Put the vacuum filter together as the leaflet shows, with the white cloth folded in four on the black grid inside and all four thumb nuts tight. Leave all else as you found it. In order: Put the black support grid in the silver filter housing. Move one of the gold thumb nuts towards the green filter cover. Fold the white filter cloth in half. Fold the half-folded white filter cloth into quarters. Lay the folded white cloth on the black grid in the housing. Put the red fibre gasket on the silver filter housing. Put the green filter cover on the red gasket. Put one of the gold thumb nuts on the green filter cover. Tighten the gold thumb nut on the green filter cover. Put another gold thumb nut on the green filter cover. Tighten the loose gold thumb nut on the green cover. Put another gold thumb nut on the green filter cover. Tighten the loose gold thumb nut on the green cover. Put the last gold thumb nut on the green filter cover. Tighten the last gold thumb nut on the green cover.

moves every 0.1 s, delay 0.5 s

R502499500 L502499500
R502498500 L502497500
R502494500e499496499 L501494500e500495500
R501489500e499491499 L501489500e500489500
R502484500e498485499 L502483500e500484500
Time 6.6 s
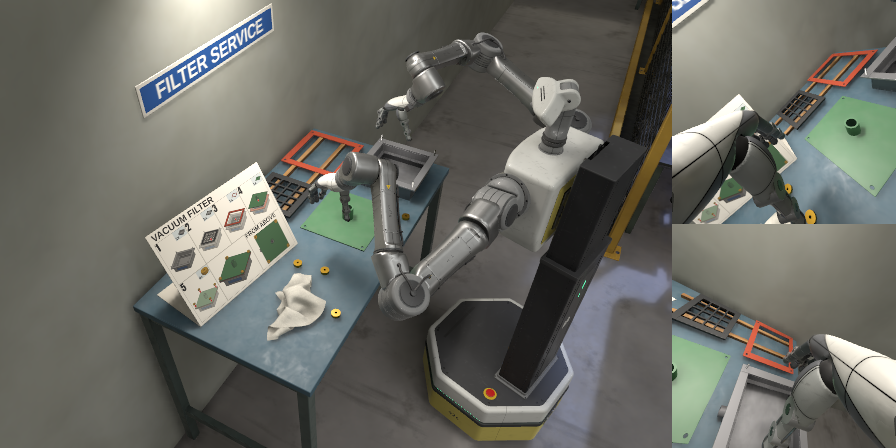C543 R553753633500600500428500570104t509490633i525612635m507613635r489613631e629706681 L503762548500600500572500430104t509510633i525388635m507387635r489387631e547758459

R502480500e498481500 L502479500e500480500
R502475500e499477499 L502475500e499476501
R501471500e499476498 L502471500e498474501
R502472500e499477498 L502471500e498475501
R502475500e499479499 L501475500e499476501
R502479500e499481500 L501479500e500479500
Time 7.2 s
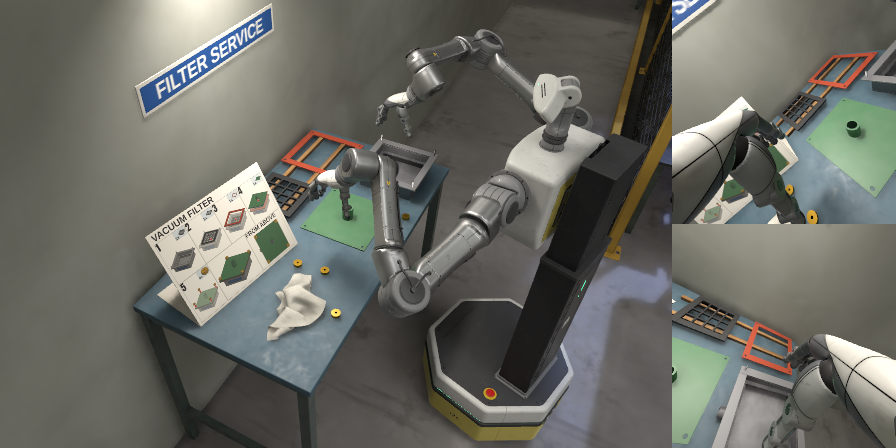C543 R553749633500600500429500570104t509490633i525612635m507613635r489613631e629702681 L503758548500600500572500430104t509510633i525388635m507387635r489387631e547754459

R501479500e498480499 L501479500e500479500
R501478500e498479499 L502477500e500478500
R502476500e499478499 L502476500e500477500
R502477500e499479499 L502477500e500478500
R502479500e499481500 L502478500e500479500
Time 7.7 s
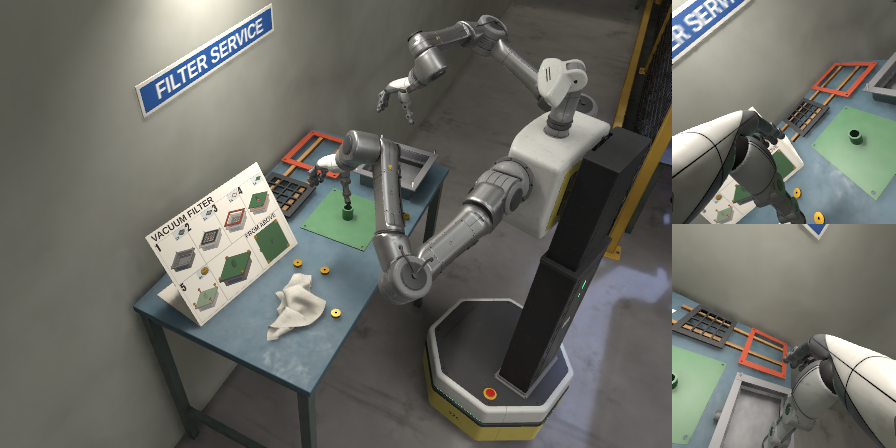C543 R553735633500600500429500570104t509490633i525612635m507613635r489613631e629688680 L503744548500600500572500430104t509510633i525388635m507387635r489387631e547740460

R502480500e498481500 L502479500e500480500
R502477500e499478499 L502476500e500477500
R502476500e499478499 L502476500e500477500
R502476500e499479499 L502476499e499478500
R502479500e498481499 L502479499e500480500
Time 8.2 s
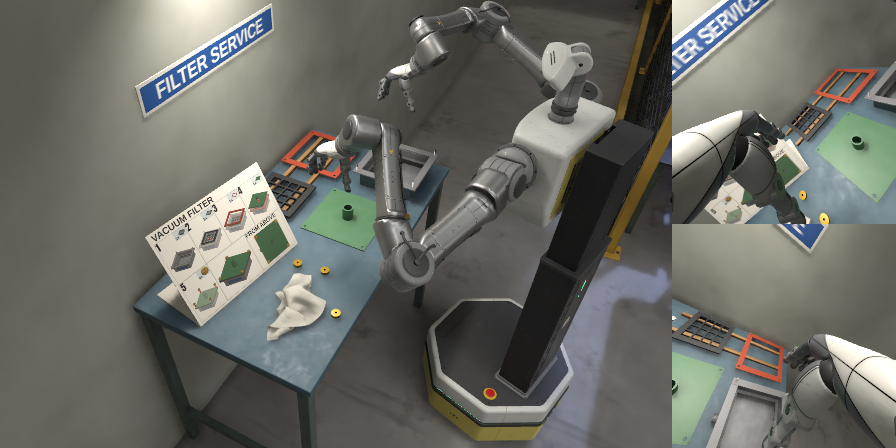C543 R553725633500600500428500570104t509490633i525612635m507613635r489613631e630678680 L503734548500600500572500430104t509510633i525388635m507387635r489387631e547731460

R502479500e498481499 L501479500e500479500
R502479500e498481500 L501478500e500478501
R502476500e499478499 L502476500e499477501
R502478500e499479499 L502477500e500478500
R502478500e498480499 L502478500e499478500
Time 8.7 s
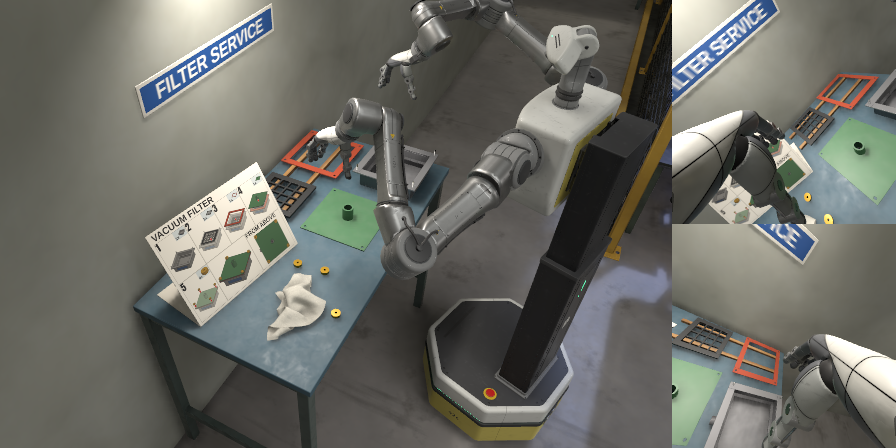C543 R553712633500600500428500570104t509490633i525612635m507613635r489613631e630665680 L503722548500600500572500430104t509510633i525388635m507387635r489387631e547718460

R502479500e498481499 L502478500e500478500
R501479500e498480499 L502478500e500479501
R502482500e498481500 L502481500e500481500
R502486500e498485500 L502486500e501485500
R502491500e498492500 L502492500e501491500
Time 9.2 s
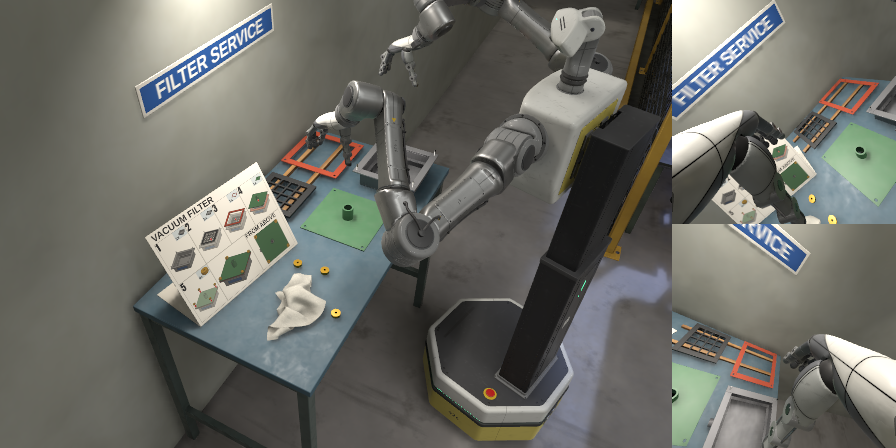C543 R553702633500600500429500570104t509490633i525612635m507613635r489613631e630654680 L503711548500600500572500430104t509510633i525388635m507387635r489387631e547707460

hold
hold
hold
hold
hold
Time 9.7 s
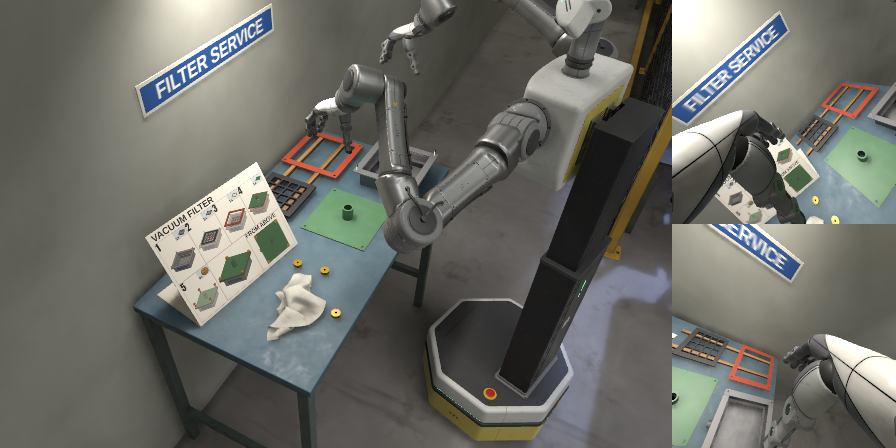C543 R553693633500600500428500570104t509490633i525612635m507613635r489613631e629646681 L503703548500600500572500430104t509510633i525388635m507387635r489387631e547699459

B501502501
B503508507
B507519515
B511530524
B514541532
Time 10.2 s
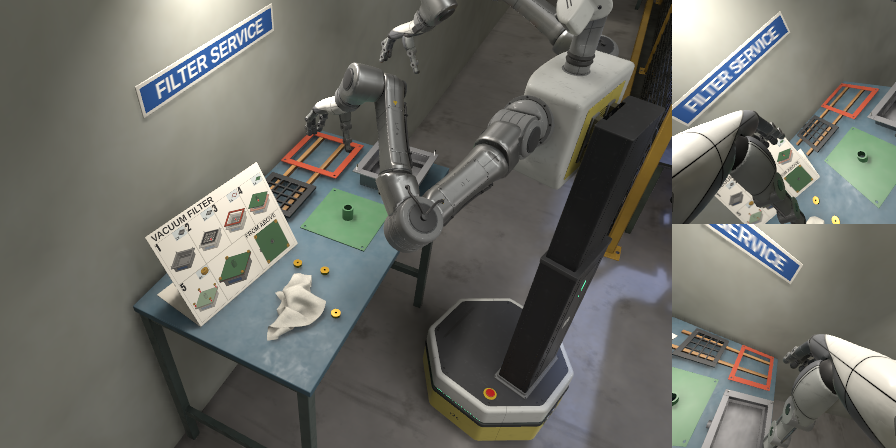C543 R553693633500600500428500570104t509490633i525612635m507613635r489613631e629646681 L503702548500600500572500430104t509510633i525388635m507387635r489387631e547699459

B517549539
B519554543
B519556545
B518556545
B518553542
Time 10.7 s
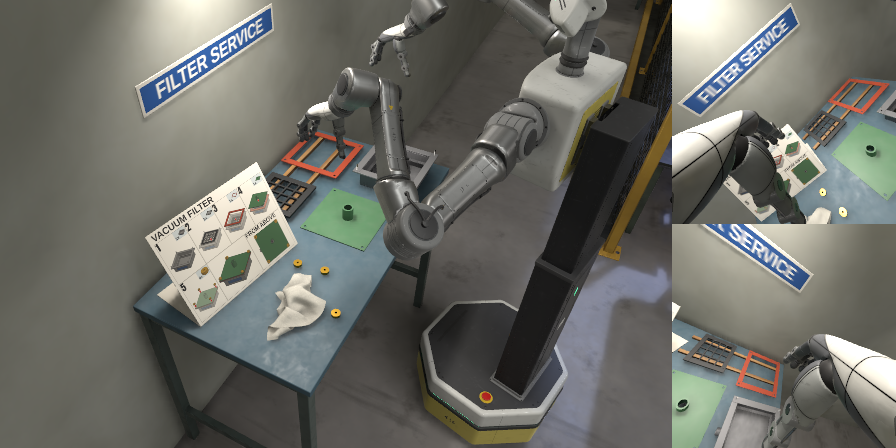C543 R538692622500600500424500565104t509490633i525612635m507613635r489613631e611646673 L494702533500600500576500435104t509510633i525388635m507387635r489387631e543699447

B516546538
B514538531
B510529523
B506518514
hold
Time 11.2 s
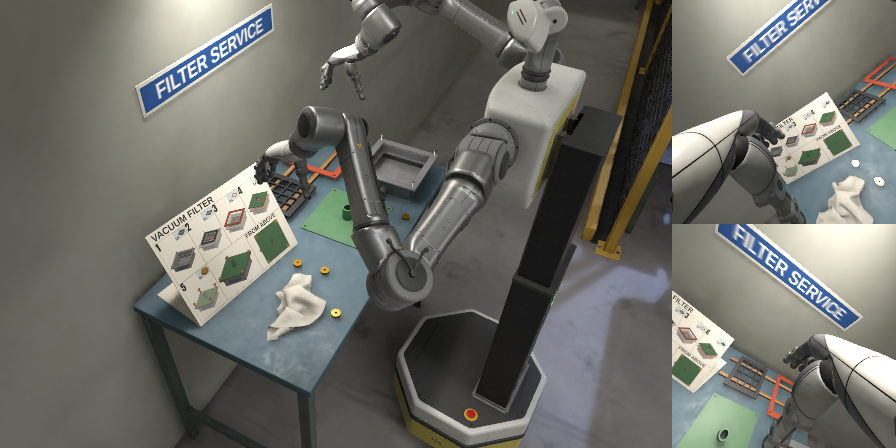C543 R503693585500600500415500553104t509490633i525612635m507613635r489613631e568646648 L474703491500600500585500447104t509510633i525388635m507387635r489387631e536699415

hold
hold
hold
hold
hold
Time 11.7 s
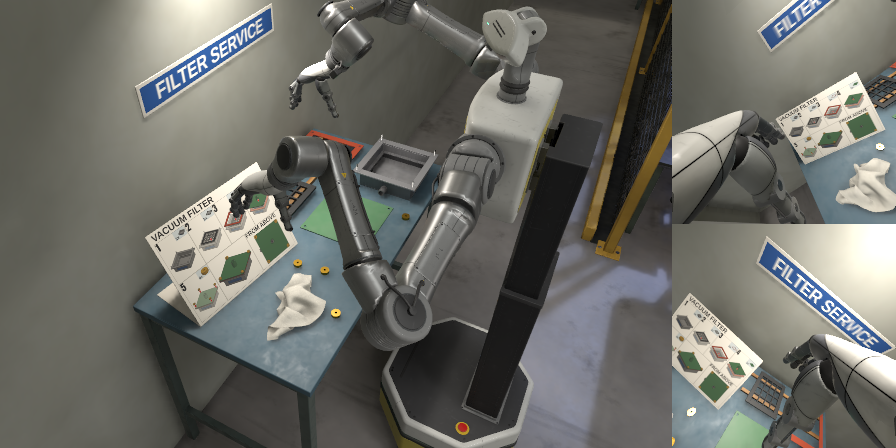C543 R490693567501600500411500546104t509490633i525612635m507613635r489613631e550646635 L467703471500600500589500454104t509510633i525388635m507387635r489387631e535698399

hold
hold
hold
hold
hold
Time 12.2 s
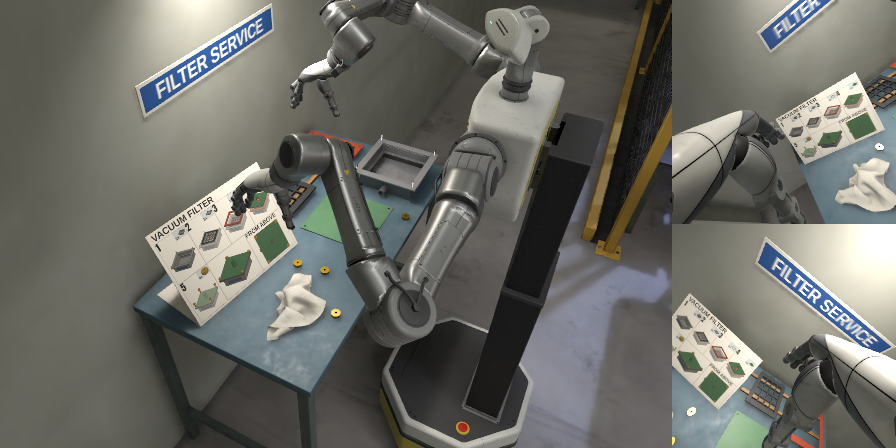C543 R490693567500600500412500547104t509490633i525612635m507613635r489613631e550646635 L467702471500600500589500454104t509510633i525388635m507387635r489387631e535699399

Ri499500500m500496500
Ri497500500m499475496r499483501
Ri494500500m499446477r499454491
Ri493500499m500445458r500435460
Rm501467455r501453443
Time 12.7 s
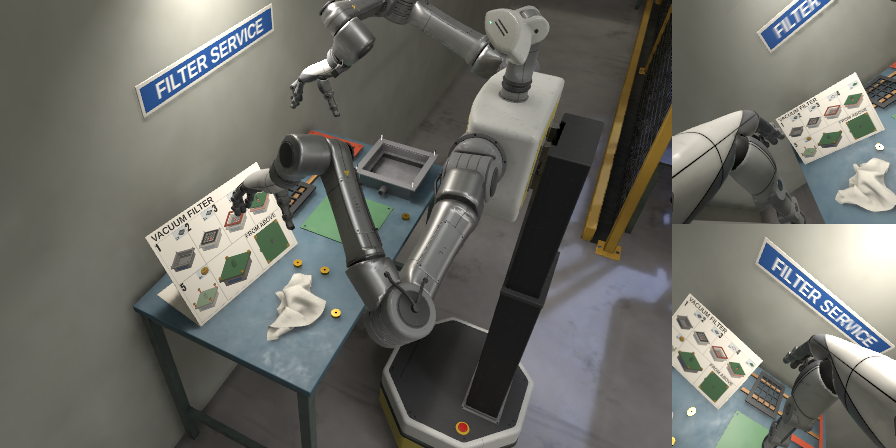C543 R491693568500600500412500547104t509490633i525612635m507613635r489613631e550646635 L468702472500600500589500454104t509510633i525388635m507387635r489387631e535698399

Rm501489474r502481455
Rm501497491
Rm500499494r500500494
hold
hold
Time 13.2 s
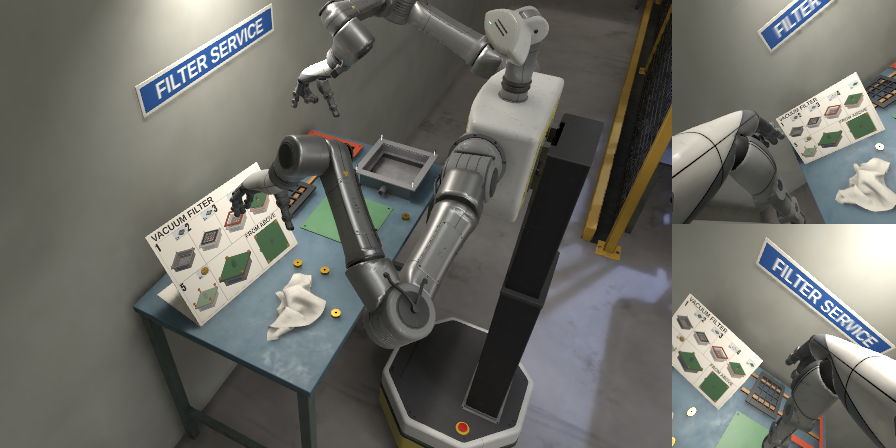C543 R490693568500600500412500547076t509490633i518612634m506552602r488550605e550646635 L467702472500600500589500454104t509510633i525388635m507387635r489387631e535698399

R502500499499500500500
R501502496496500500500
R500504492493501501500e498504500
R499506487489502501500e499505502
R498508482485503501500e498508502
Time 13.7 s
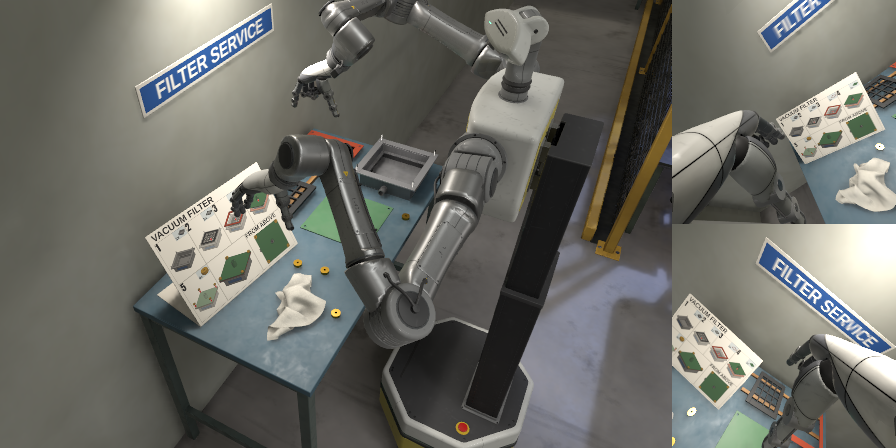C543 R490693568500600500412500547073t509490633i517612634m506547580r489543571e550646635 L467702472500600500589500454104t509510633i525388635m507387635r489387631e535698399

R498509478480503501500e498511504
R498509473476504500500e498512505
R498508470472506499500e498514505
R498506466468508498500e498517506
R498502464464510496500e498518506
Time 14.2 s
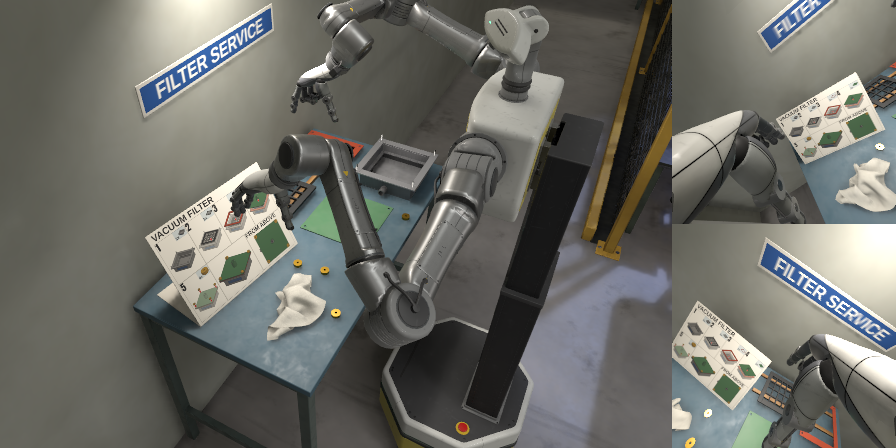C543 R489695562499599486413506548073t509490633i517612634m506547580r489543571e550648636 L467702472500600500589500454104t509510633i525388635m507387635r489387631e535699399

R498496463461512494500e498520507
R497491464457514491500e499522509
R495485467454516489500e499525509
R492479472450518486500e500527510
R489474479448519482500e500528509
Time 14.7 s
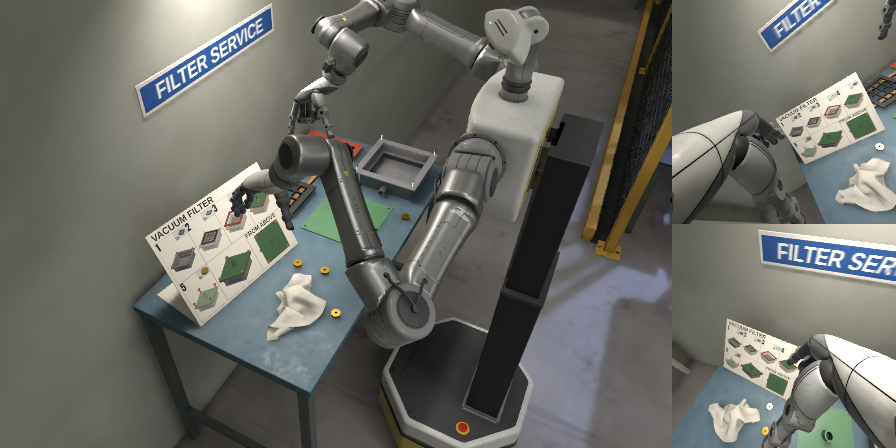C543 R487698543497580440419534549073t509490633i517612634m506547580r489543571e549654638 L467702472500600500589500454104t509510633i525388635m507387635r489387631e535698399

R485470489445520479500e501528509
R481468500443521477500e502531510
R476468513441521474500e503532510
R470471526438521469500e503534508
R461479540434523463500
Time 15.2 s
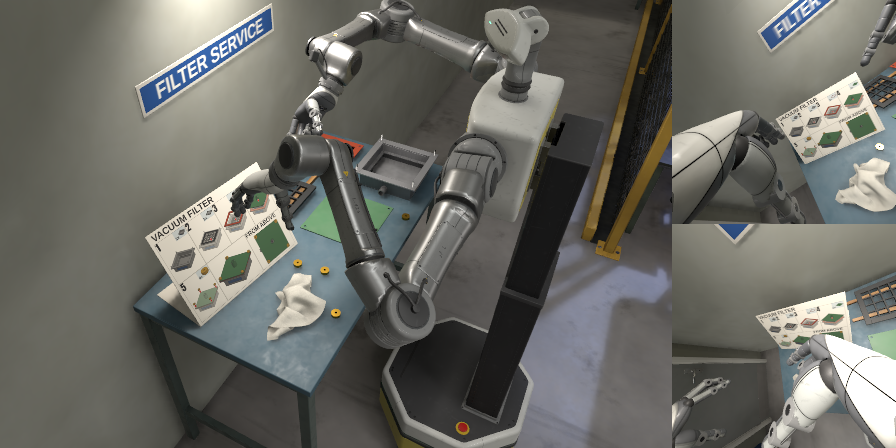C543 R483690526486523404441576527073t509490633i517612634m506547580r489543571e549662642 L467702472500600500589500454104t509510633i525388635m507387635r489387631e535698399

R453494551433524458500
R449512559435525456500
R449531565439526457500
R453545571445528460500e500523499
R460553574452529464500e502519501
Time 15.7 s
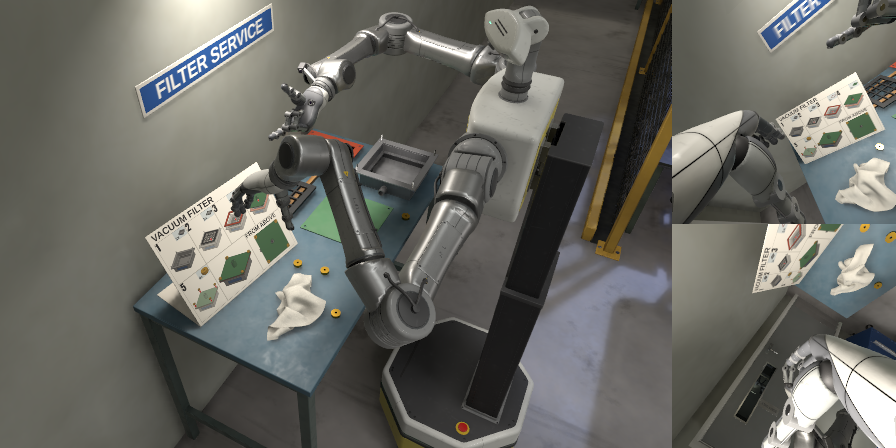C543 R468671532443450435481585451074t509490633i517612634m506547580r489543571e550675646 L467702472500600500589500454104t509510633i525388635m507387635r489387631e535699399

R469556576459529467500e503518502
R478559574465527469500e507520505
R487558569470524471500e507518505
R495559563473521473500e508517506
R503560556474520474500e508515506
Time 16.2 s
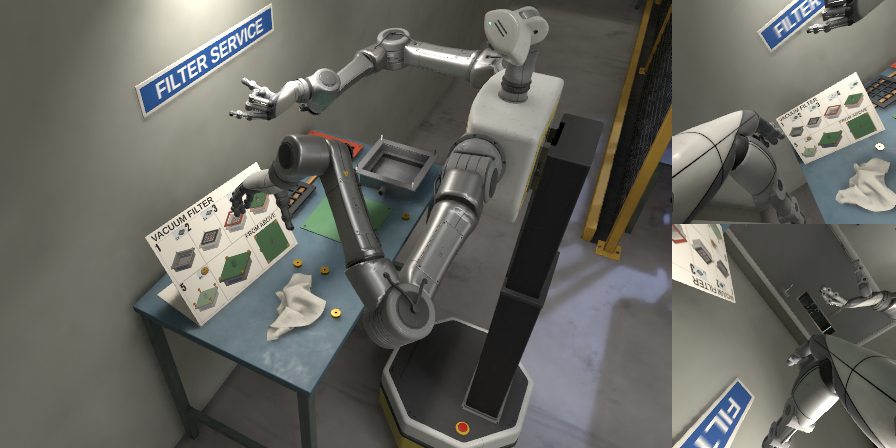C543 R440685566402487517482509402074t509490633i517612634m506547580r489543571e551687648 L467702472500600500589500454104t509510633i525388635m507387635r489387631e535699399

R510560549475519474500e507514505
R515557540476517475500e507514504
R519554532478515477500e506514503
R522550524479513479500
R523544518481511481500
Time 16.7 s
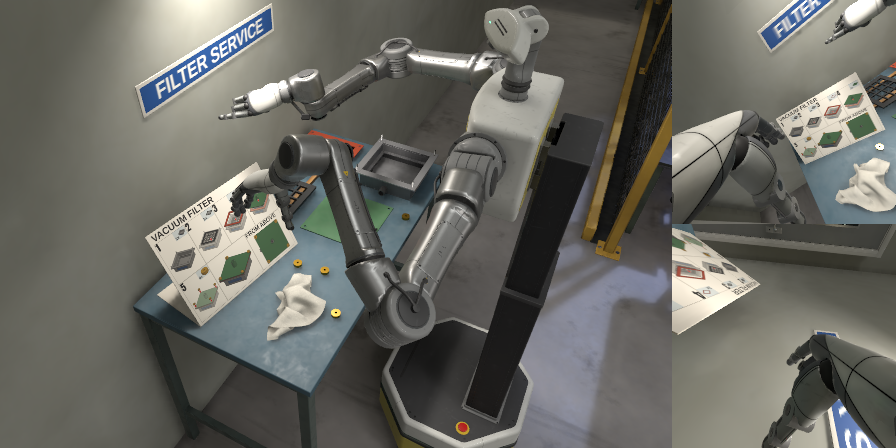C543 R433722605431558543436478427074t509490633i517612634m506547580r489543571e556698652 L467702472500600500589500454104t509510633i525388635m507387635r489387631e535699399

R523538513482510482500
R522532509484509484500
R521528505486508486500
R518523503488506488500
R515517502490504491500
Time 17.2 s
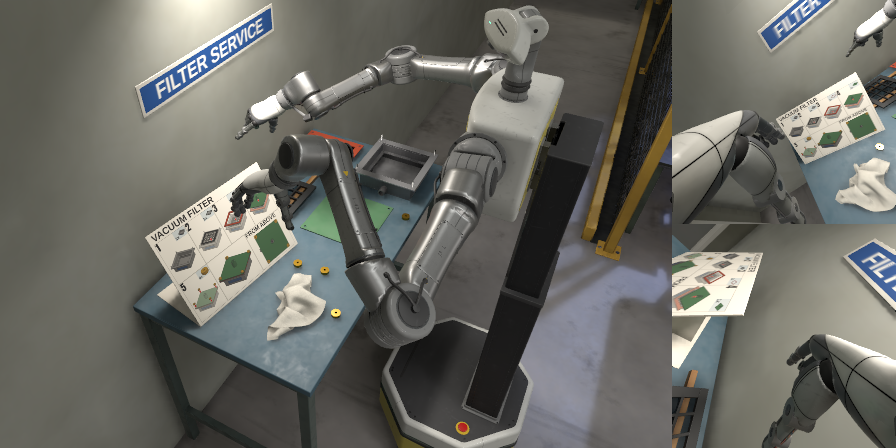C543 R443751620470592526413485454074t509490633i517612634m506547580r489543571e560705655 L467702472500600500589500454104t509510633i525388635m507387635r489387631e535699399

R512511501492503493500
R510508500495503495500
R507504500497502497500
hold
hold
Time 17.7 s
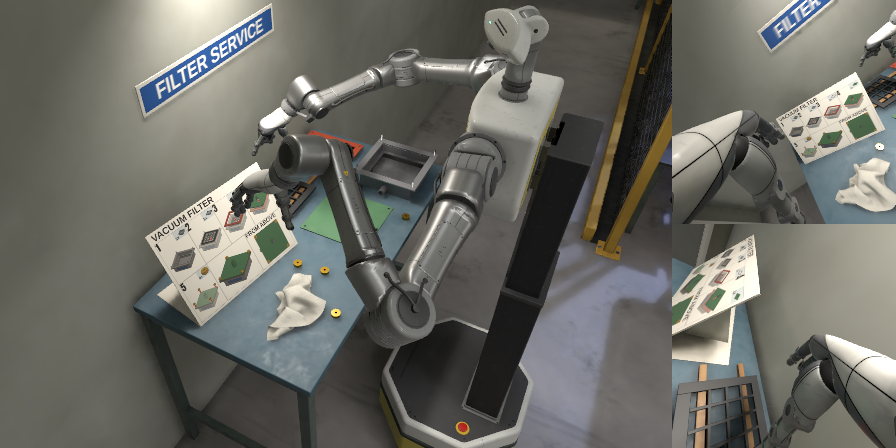C543 R452764621494600507406496467074t509490633i517612634m506547580r489543571e562707656 L467702472500600500589500454104t509510633i525388635m507387635r489387631e535699399

hold
hold
hold
R502498500
R503498500
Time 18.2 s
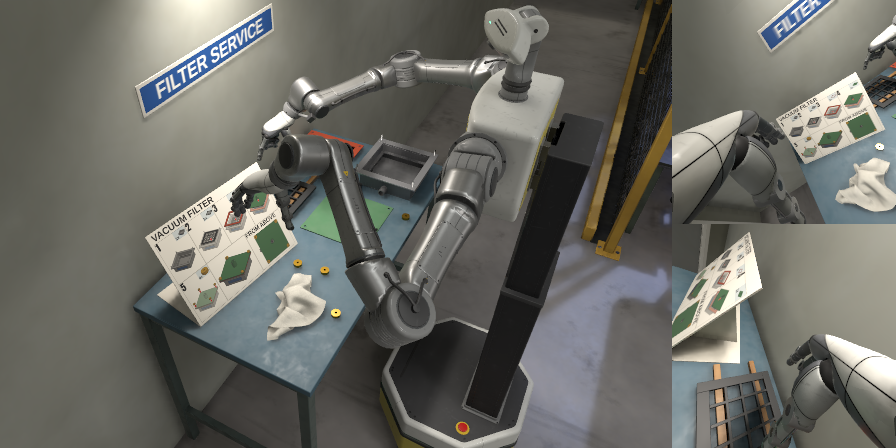C543 R456768621500600500405500470074t509490633i517612634m506547580r489543571e564709657 L467702472500600500589500454104t509510633i525388635m507387635r489387631e535699399

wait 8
Rt500501500i499497501
R501501501i500499501
R501503501t501503500i500497501
R502506500t500503501
R502508500t501503501i500496501
R502510500t500504501i500496501
R502511500t500509501i500491502m500500498r500501498
